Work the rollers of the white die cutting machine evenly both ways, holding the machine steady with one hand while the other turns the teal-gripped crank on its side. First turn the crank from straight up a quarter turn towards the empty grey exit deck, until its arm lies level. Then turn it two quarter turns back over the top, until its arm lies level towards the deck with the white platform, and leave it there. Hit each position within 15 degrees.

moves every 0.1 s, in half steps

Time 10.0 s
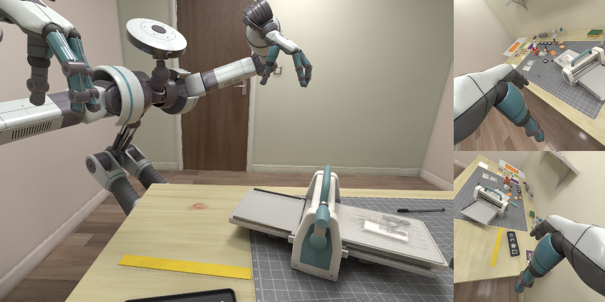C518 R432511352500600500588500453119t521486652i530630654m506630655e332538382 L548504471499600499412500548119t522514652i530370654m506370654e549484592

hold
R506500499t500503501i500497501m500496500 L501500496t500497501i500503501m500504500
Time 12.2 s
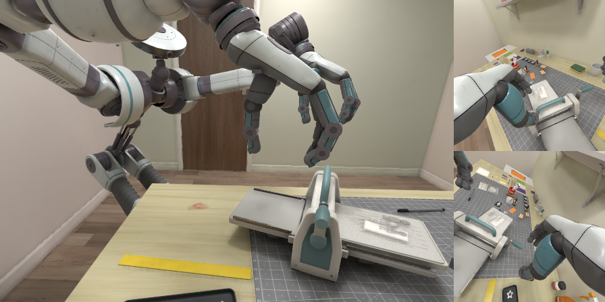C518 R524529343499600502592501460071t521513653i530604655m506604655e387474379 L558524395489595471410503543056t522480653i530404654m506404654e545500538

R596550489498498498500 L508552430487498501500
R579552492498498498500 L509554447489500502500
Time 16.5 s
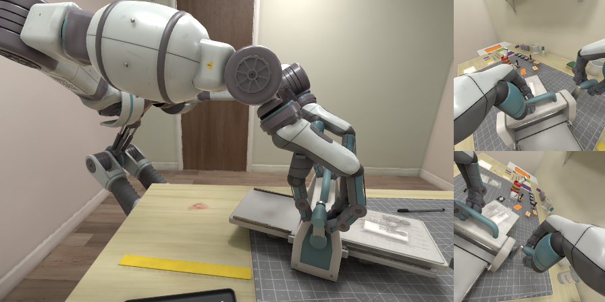C518 R539558342502600501593499463016t522540652i530576654m506577654e405482378 L558552381487592463409504542008t521456653i529426654m506429654e543517529

R478502506498500489500
R469506510495500485500i500494499m500496499
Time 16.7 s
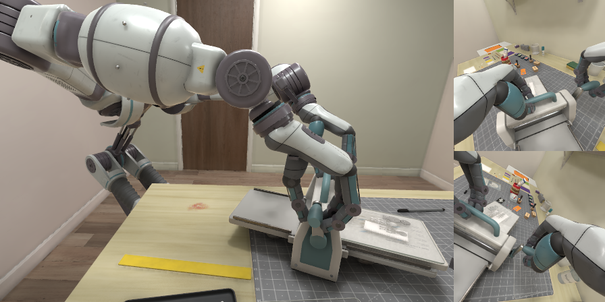C518 R537558342506600500593495463015t522541652i530576654m506577654e401483377 L558552381487592463409504542008t521456653i529426654m506430654e543517529

R460512514492502478500
R454520515491500474500
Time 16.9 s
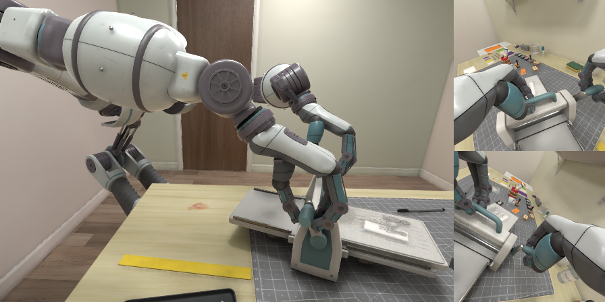C518 R533560344514599497592486462013t522541652i530574654m506576654e394483376 L558552381487592463409504542008t521456653i529426654m506430654e543517529

R454528515492500470500t500506499
R456534515492498468500e409552485
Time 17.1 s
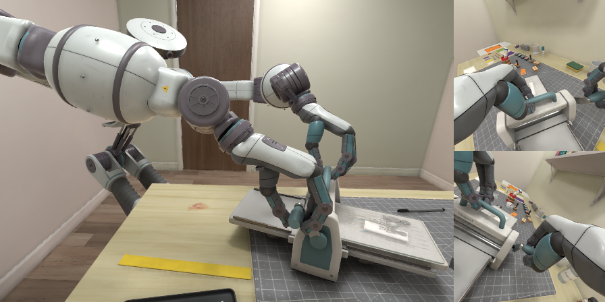C518 R530562345522597495590478463012t523542652i530574654m506575654e385485375 L558552381487592463409504542008t521456653i529426654m506430654e543517529

R462538517490498467500i500495498e412580482
R467544514490498469500i500494498m500497499e416610481
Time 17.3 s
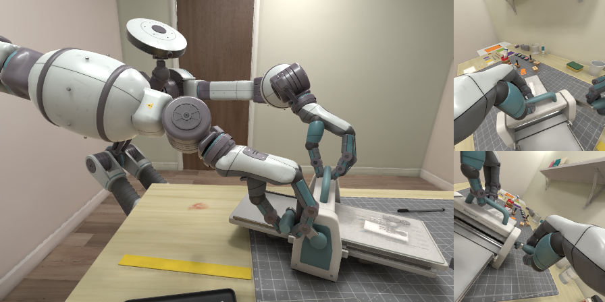C518 R527566347535593491587464465010t523544652i530574654m506575654e377493373 L558552381487592463409504542008t521456653i529426654m506430654e543517529

R476540509492498472500t499504499m500497499
R480536506493498474500
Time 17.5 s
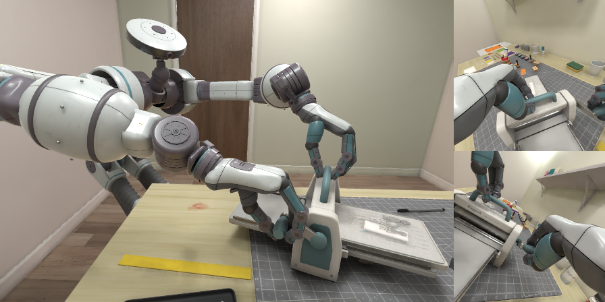C518 R525569348542590489584457466009t523544652i530573654m506574654e370504372 L558552381487592463409504542008t521456653i529426654m506430654e544517529

R487530503493498474500i499494499 L502498502
R487532501493500476500
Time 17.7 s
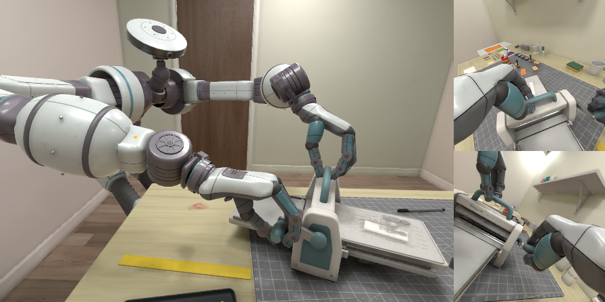C518 R524573348551585487579447468007t522545652i530573654m506573653e365512371 L558552382487592463409504542008t522456653i529426654m506430654e544517529

R490530500492500478500t500503499m500498500e471560502
R492526500492500480500i500494498e483550503
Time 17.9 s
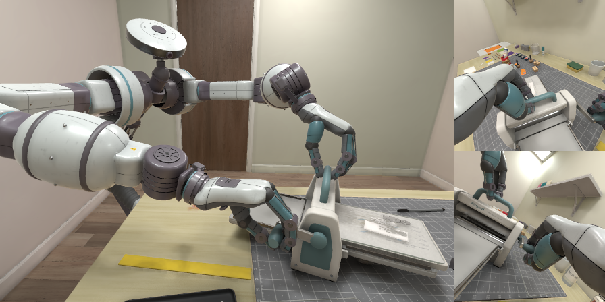C518 R524575348557581484575441470007t522546652i530573654m506573654e363519371 L558552382487592463409504542008t521456653i529426654m506430654e544517529

R494520501495498485500i500493498m500498500e489536502
R496518499496498489500e489528502 L500498500
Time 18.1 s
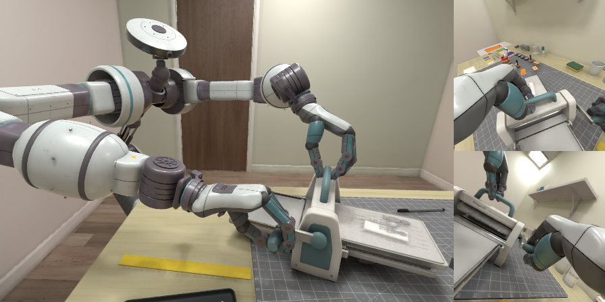C518 R524577348561578484572437471006t522546652i530573654m506572654e361522371 L558552381487592463409504542008t521456653i529426654m506430654e543517529

Rt499503499e496518501
R496504499
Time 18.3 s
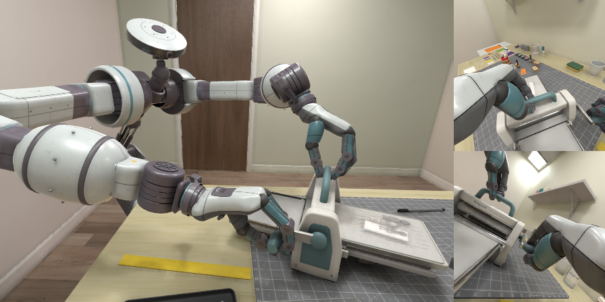C518 R524578348562577483571436472006t522545652i530572654m506572654e361524371 L558552381487592463409504542008t521456653i529426654m506430654e543517529

hold
hold
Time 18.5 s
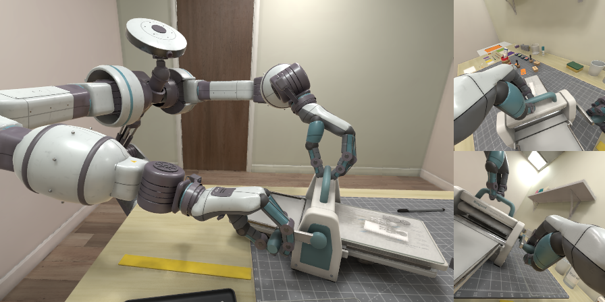C518 R524578348562576483571436472006t522546652i530573654m506572654e361524371 L558552381487592463409504542008t521456653i529426654m506430654e543517529

R498496500503502505500
R498490500504502511500
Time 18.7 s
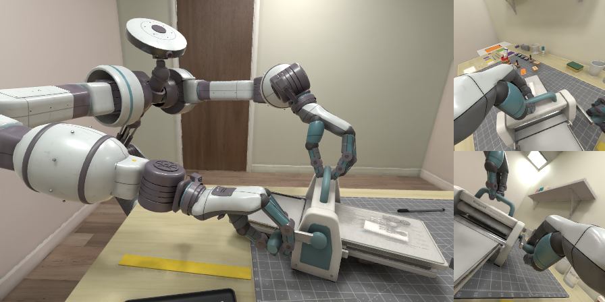C518 R524578348561577484572437471006t522545652i530572654m506572654e361524371 L558552381487592463409504542008t521456653i529426654m506430654e543517529

R500480498505500515500
R500472498507500518500t500504499
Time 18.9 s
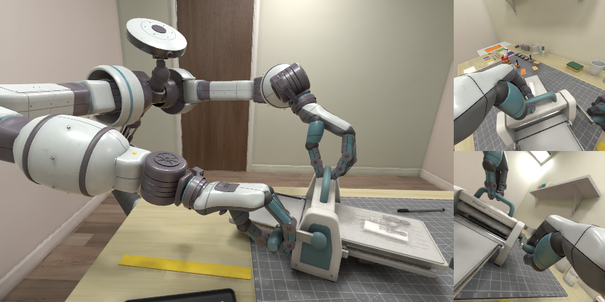C518 R524576348556581485576442470006t522545652i530572654m506572654e362520371 L558552381487592463409504542008t521456653i529426654m506430654e543517529

R505466497508502522500e522438501 Le500498500
R509464496507502524500t500505499e528432502
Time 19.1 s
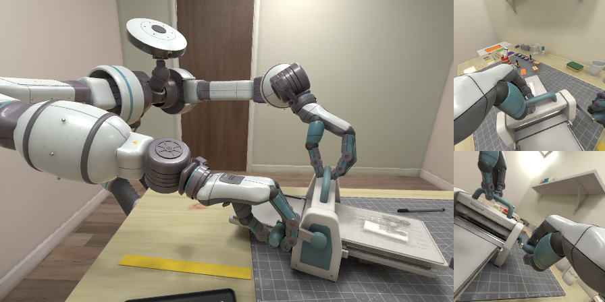C518 R524573348550586487580449467006t522545652i530572654m506571654e365514371 L558552381487592463409504542008t521456653i529426654m506430654e543517529

R511462496507500526500e536424503
R515460495509500526500m500499499
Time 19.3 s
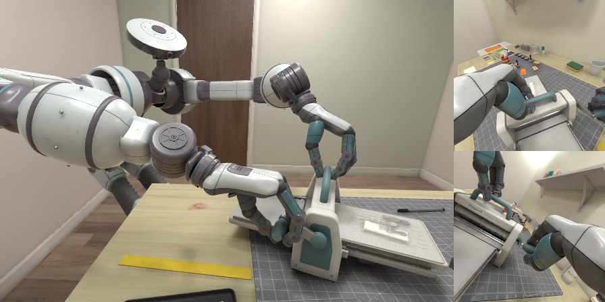C518 R525570348542590489584457467005t522546652i530571654m506571654e368507371 L558552381487592463409504542008t521456653i529426654m506430654e543517529

R522458490510502529500m500499500
R527454487510502531500m500499500e574406515
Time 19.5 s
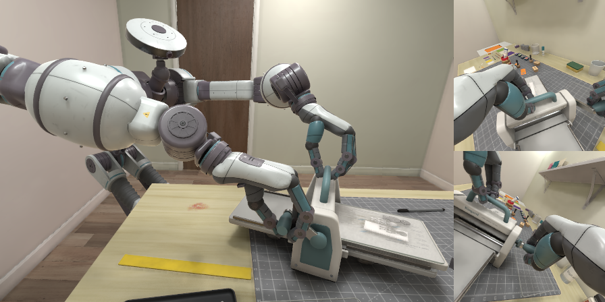C518 R527567346533594493587467465004t522546652i530571654m506571653e375497372 L558552381487592463409504542008t521456653i529426654m506430654e543516529

R535456487510502533500e585432513
R540462486509502535500e589454512 L500498500
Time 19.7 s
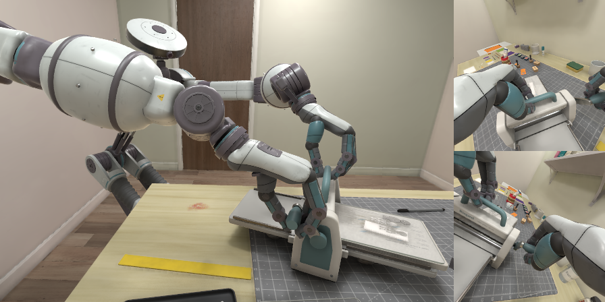C518 R530563345521598495590479463004t522547652i530571654m506570654e383489374 L558552381487592463409504542008t521456653i529426654m506430654e543517529

R546466483510500533500i500494498e601462515
R551472482510500531500m500499499
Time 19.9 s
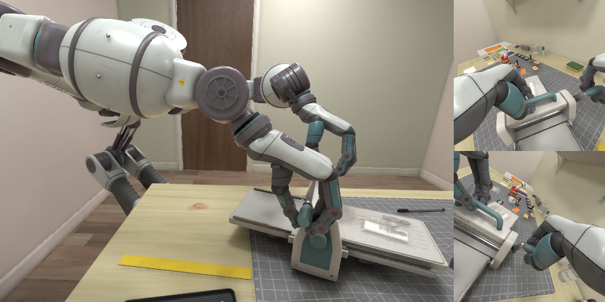C518 R535561343509600499592491463004t522546652i530571654m506570654e393486375 L558552381487592463409504542008t521456653i529426654m506430654e543517529

R553482482508500528500
R553492482507500526500
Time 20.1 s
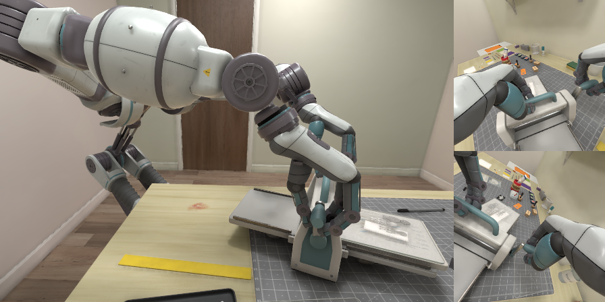C518 R538560341501600501593499462004t522546652i530571654m506570653e404484377 L558552381487592463409504542008t521456653i529426654m506430654e543517529

R553500482505500524500t501505499m500499500
R553510482506500522500
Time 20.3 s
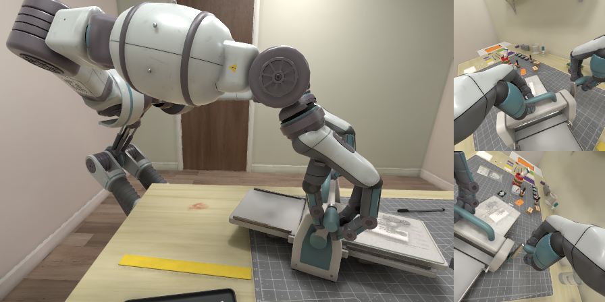C518 R544560339490599504592511463005t521545652i530570654m506570654e415485379 L558552381487592463409504542008t521456653i529426654m506430654e543517529

R550520484504500521500
R546530483504500521500 Lm500509496
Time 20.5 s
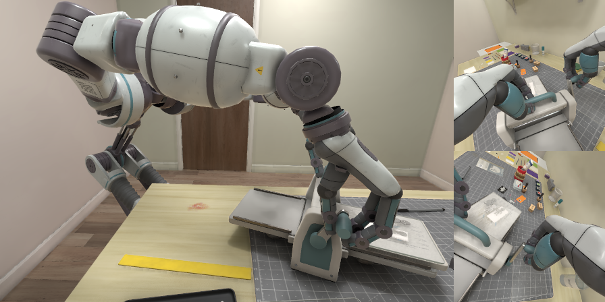C518 R548563337483598506591518463004t521545652i530569654m506570653e426487382 L558552381487592463409504542008t521456653i529426654m506430654e543517529

R540538486502500519500
R533546488503500517500
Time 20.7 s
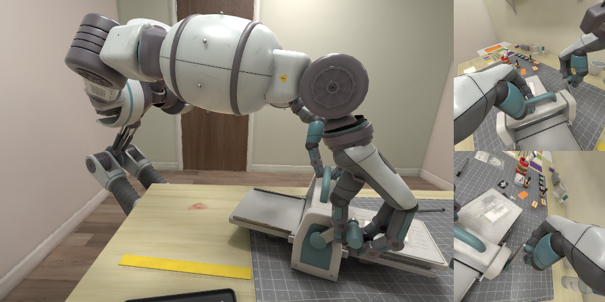C518 R552566336477597508590525464003t521546652i530568653m506570653e436491385 L558552381487592463409504542008t521456653i529426654m506430654e543517529

R524548491501498515500t501507499m500499500
R518550491501498515500e556570514 Le500500502
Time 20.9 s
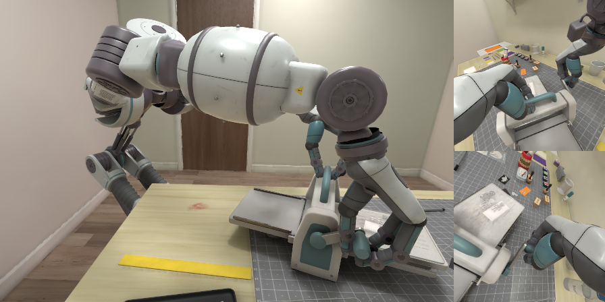C518 R554570335472595509589530465000t522547652i530567653m506569653e444496388 L558552381487592463409504542008t521456653i529426654m506430654e543517529

R511548494500500512500t501505499e534580505
R503546495500502510500t501506498i499497500m500499500e521582498
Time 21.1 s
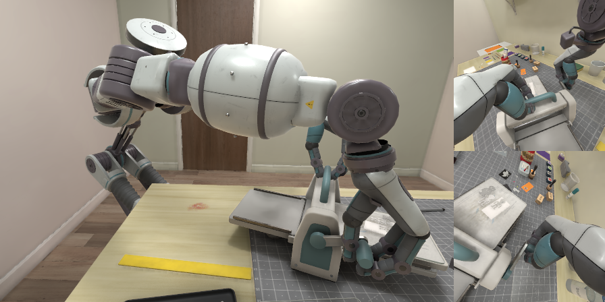C518 R555575335468594509588533465000t522549652i530566653m506569653e448504388 L558552381487592463409504542008t521456653i529426654m506430654e543517529

R499534496e511562494
R496524497499500504500m500499500e503542496 L502498502
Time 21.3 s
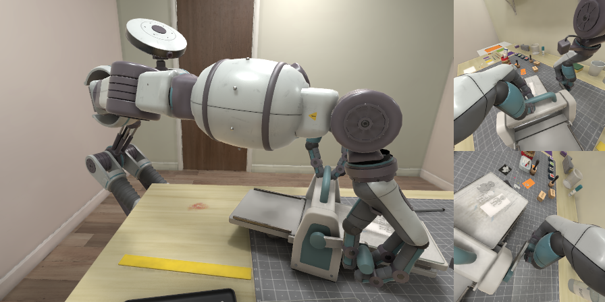C518 R555577335467594509587534465000t522550651i529566653m506568653e450510388 L558552381487592463409504542008t521456653i529426654m506430654e543517529

Ri500497499m500499500
R498504500m500499500
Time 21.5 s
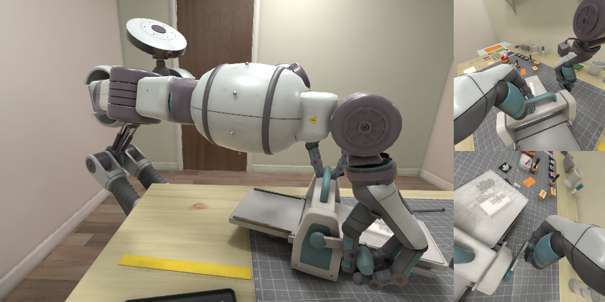C518 R555578334466594509587535465000t522550651i529566653m506568653e449513388 L558552381487592463409504542008t521456653i529426654m506430654e543517529

Rt500504499m500499500
hold
R500500500i500497499
Rm500499500
L500500500
R500498500t500502500i500499500m500501500
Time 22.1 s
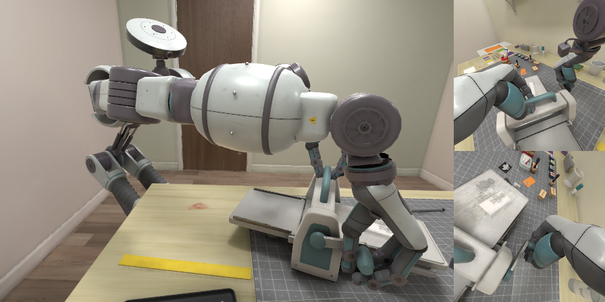C518 R555578334466594508587535465000t522550652i530565653m506566653e449512388 L558552381487592463409504542008t521456653i529426654m506430654e543517529

R502494500t500495501i500506501m500507501
R502488500500500498500t500488501i500512501m500512501
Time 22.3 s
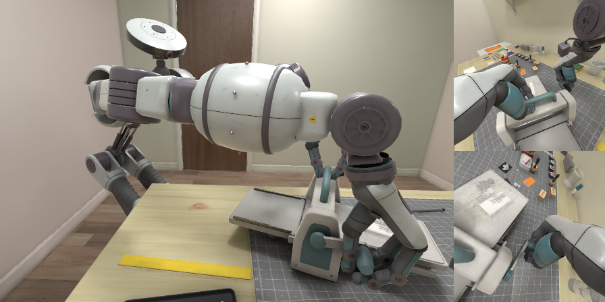C518 R555578334466594508587535465000t522549652i530567654m506568654e450512388 L558552381487592463409504542008t521456653i529426654m506430654e543517529

R504482501501500496500t500487501i500513501m500512501
R502478498499500496500
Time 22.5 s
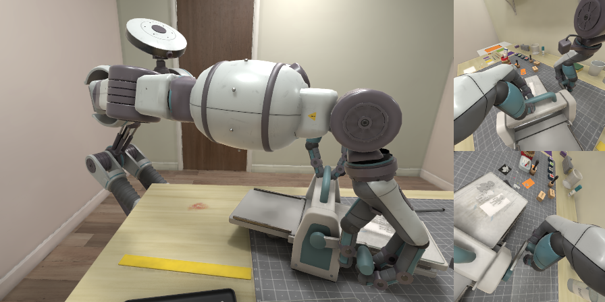C518 R555577334467594509587534465011t522543653i530573654m506575654e449512388 L558552381487592463409504542008t521456653i529426654m506430654e543517529

R500476500499500496500
R498480500
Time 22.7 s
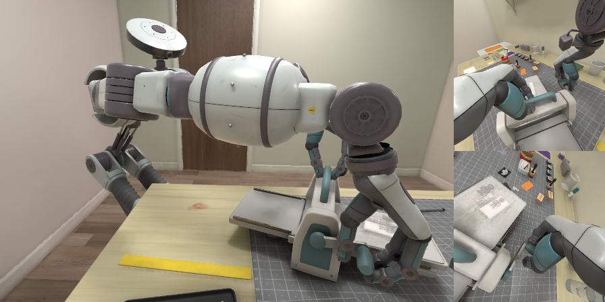C518 R555574334468595508588532465022t521537653i530579655m506580655e448510387 L558552381487592463409504542008t521456653i529426654m506430654e543517529

R498486500
R500492500500502498500
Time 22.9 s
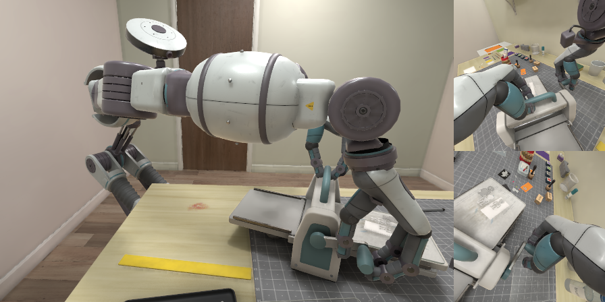C518 R555573334469595508588532465024t522537653i530580655m506581655e447510387 L558552381487592463409504542008t521456653i529426654m506430654e543517529

R500494500
Rm500498499
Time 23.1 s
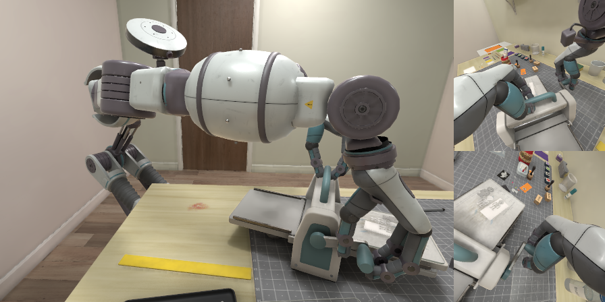C518 R555572334470595509588531464024t522536653i530580655m506581655e447509386 L558552381487592463409504542008t521456653i529426654m506430654e543517529

R500498500
hold
Rt500503500m500499499
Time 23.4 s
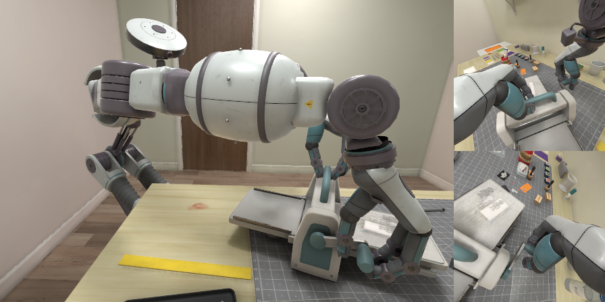C518 R555572334470595509588531464024t522536653i530580655m506581655e447509386 L558552381487592463409504542008t521456653i529426654m506430654e543517529

R500502500t500504500i500499500m500499500
R500506498500500502500t500504500
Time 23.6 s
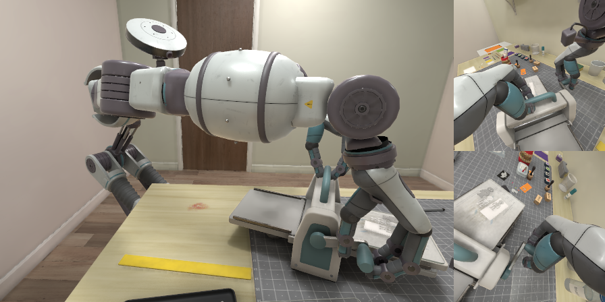C518 R555572334470595509588531464022t522538653i530580655m506581655e447510386 L558552381487592463409504542008t521456653i529426654m506430654e543517529

R502510498t500504500
R502514500500498502500t500503500
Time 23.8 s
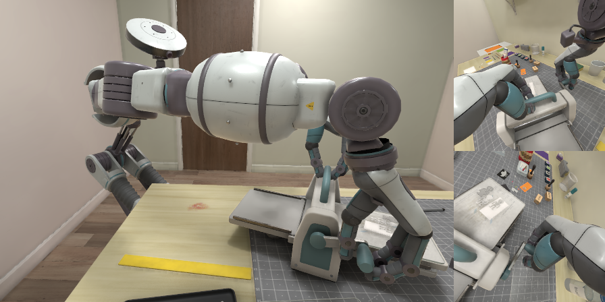C518 R555573334469595509588532464019t522541653i530579655m506580655e448510387 L558552381487592463409504542008t521456653i529426654m506430654e543517529

R502514500500498502500t500503500
R502514498501500504500t500503500
